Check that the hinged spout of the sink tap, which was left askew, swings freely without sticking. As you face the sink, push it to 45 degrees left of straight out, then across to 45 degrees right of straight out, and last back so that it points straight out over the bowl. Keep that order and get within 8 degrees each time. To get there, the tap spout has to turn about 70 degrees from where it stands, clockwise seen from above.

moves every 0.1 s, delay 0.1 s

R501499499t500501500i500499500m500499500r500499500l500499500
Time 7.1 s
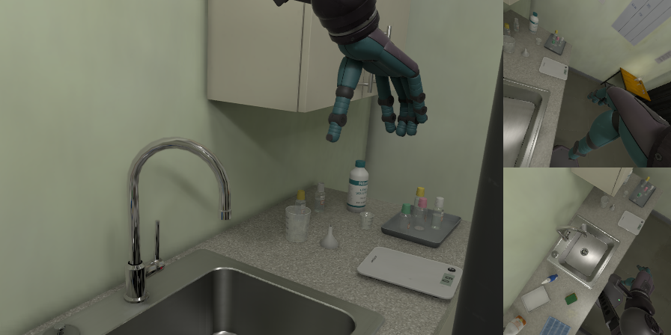C516 R542525405500600500582500557096t515488623i521606624m504606625r487607622l472604602e575450320

R498502504501498502500t500512501i500488501m500488500r500488500l500491505
R493507512503496504500t500511501i500487501l500492504
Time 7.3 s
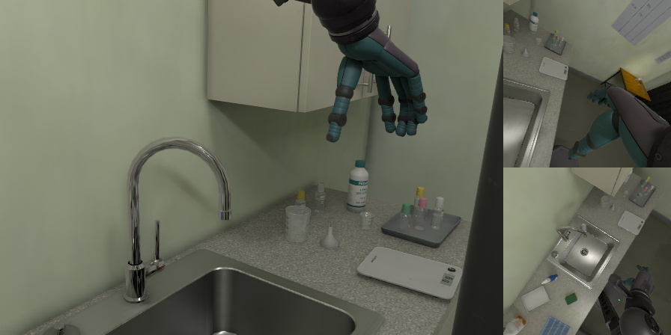C516 R542525405500600500582500557096t515489623i521604625m504606625r487606622l472603603e575450320

R486514525506492507500t500515501i500487501m500488500r500489500
R480520537508488511500t500511500i500490500m500488500r500489500l501490504
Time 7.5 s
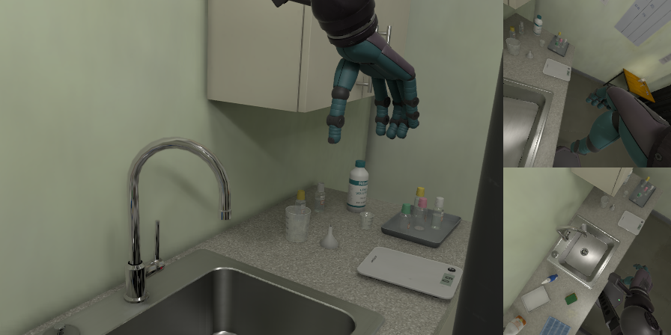C516 R540527407497600502580501559081t515498624i521594625m504596625r487596622l472596607e575450321

R475524545510486513500t500507501i500497500m500498500r500493500l500495502
R473526549511485514500t501519499i500490500m500495500r500494500l500495501
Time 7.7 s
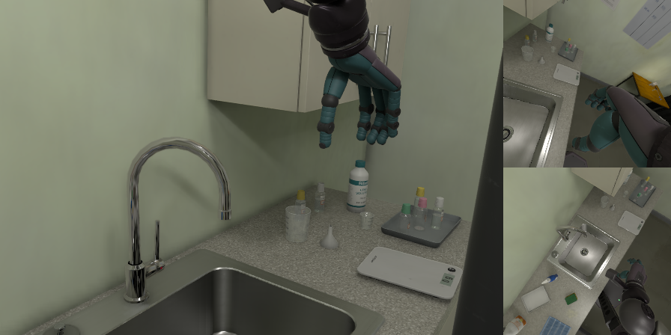C516 R537531415490599507575503566068t515506624i521588626m504589625r488590622l473591609e574451323

R471527550511485515500t500506500i500498500m500498500l500498500
R470528550511485515500t501517498i500491500m500493499
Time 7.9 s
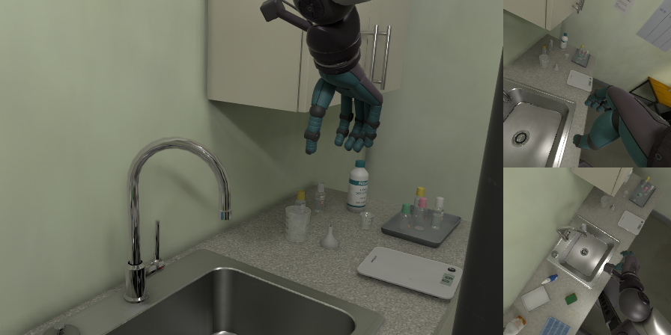C516 R531536424482598512569504572058t515514625i521584626m504589625r488587622l473588609e574453328

R469529550511485515500t499492500i500502500m500498500
R468530549511485514500m500499500
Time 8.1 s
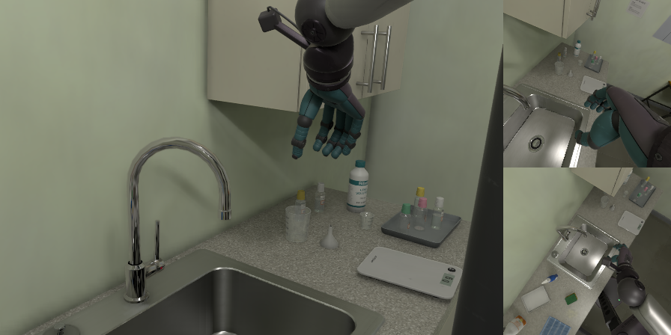C516 R526540434472595516561505579049t516519624i521581626m504585625r488586622l473588609e573456333

R466530548511486513500
R463530546510487512500t500495500
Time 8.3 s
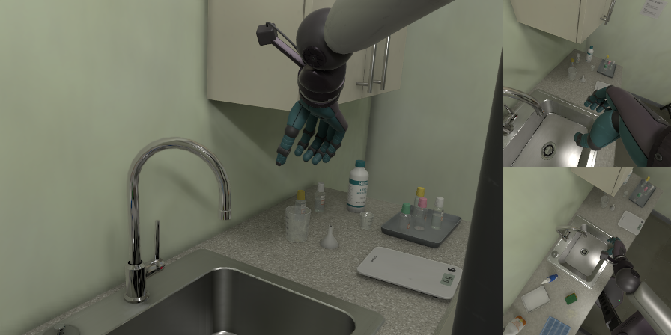C516 R520546443463591519554504584059t515511625i521584626m504585625r488586622l473588609e571459340

R464529541508490511500
R466526534507492508500
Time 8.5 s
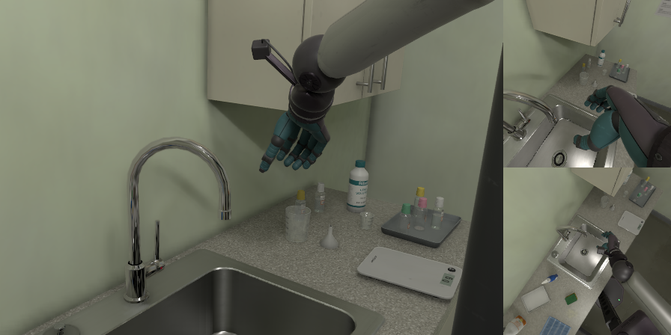C516 R514551452456587521546502589062t515509625i521585626m504585625r488586622l473588609e569465347

R472521524505495506500
R477515515
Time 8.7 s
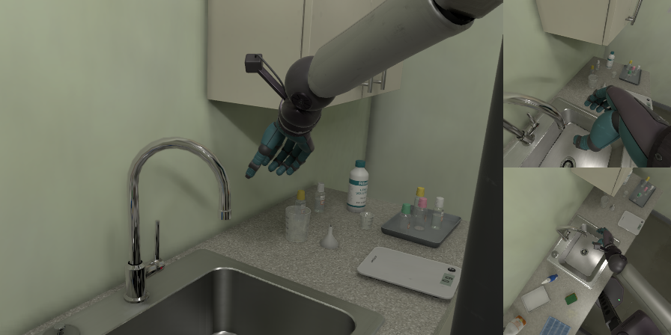C516 R508556458451584522542501591062t515508625i521585626m504585625r488586622l473588609e566471353

R484509508502499502500
hold
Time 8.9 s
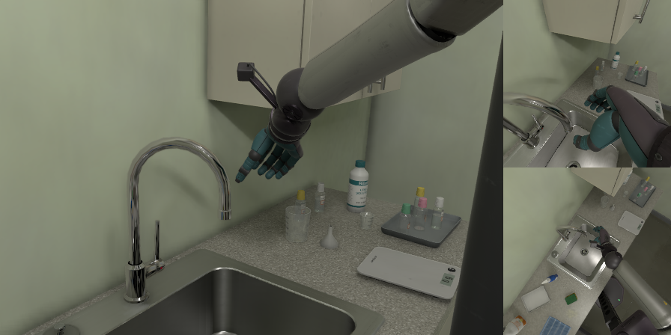C516 R504559461449583523541500591062t515508625i521585626m504585625r488586622l473588609e564475356

hold
R500499499
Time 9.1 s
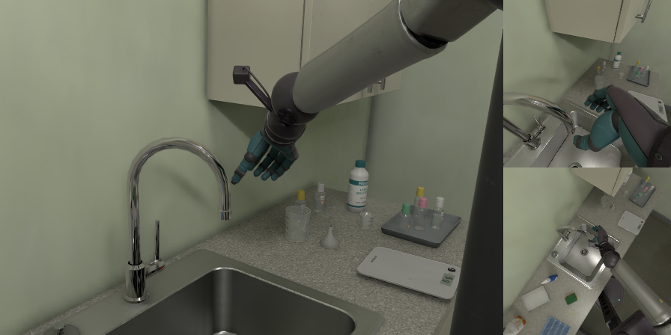C516 R503559462449583523541500591062t515508625i521585626m504585625r488586622l473588609e562477357

hold
hold
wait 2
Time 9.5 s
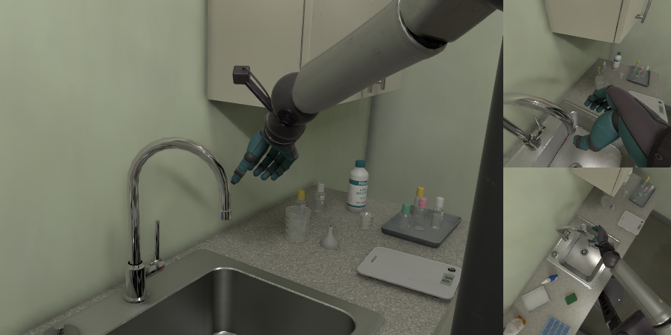C516 R503559462448582523541500591062t515508625i521585626m504585625r488586622l473588609e562477357

R501498497
hold
hold
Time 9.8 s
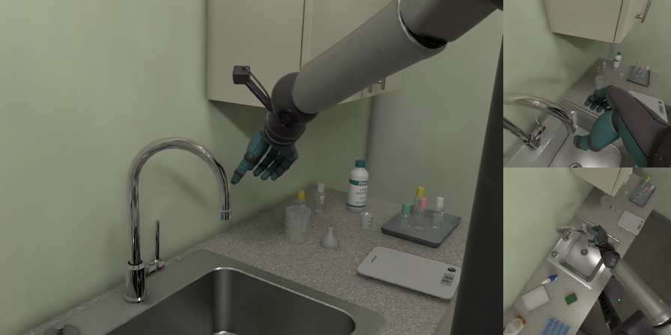C516 R503559462448582523541500591062t515508625i521585626m504585625r488586622l473588609e562477357

hold
R499500499t500501500m500499500r500499500l500499500
R492504502t500505500i500496500m500495500r500495500l500495500
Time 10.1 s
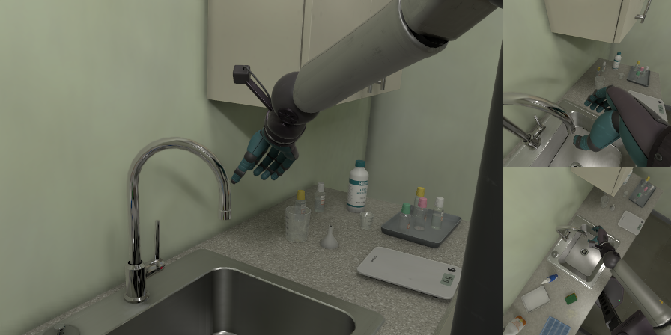C516 R503559462448582523541500591062t515508625i521585626m504585625r488586622l473588609e562477356

R484509504l500495500
R477513507500499500500m500495500r500495500l500495500
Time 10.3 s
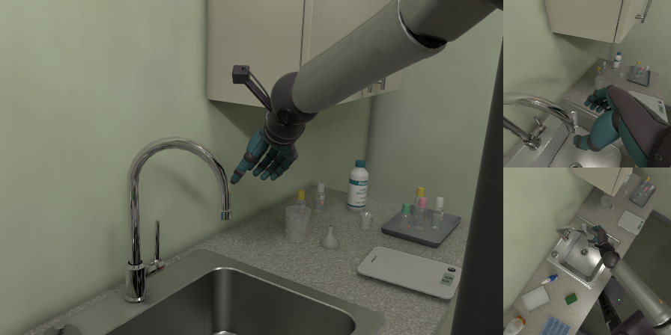C516 R502559462448582523541500591060t515509625i521584626m504584625r488585622l473586609e562477357

R474515508t500504500i500496500m500495500r500495500l500496500
R476514507t500504500i500495500r500495500
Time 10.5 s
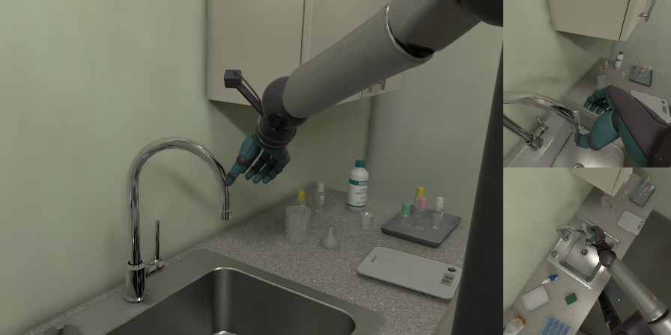C516 R498562464448583523541500591053t515513625i521581626m504580625r488582622l473582609e559481359

R481511505500500500500t500504500l500498500e492524513
R489507502t501508499i500496499m500498499e502518513
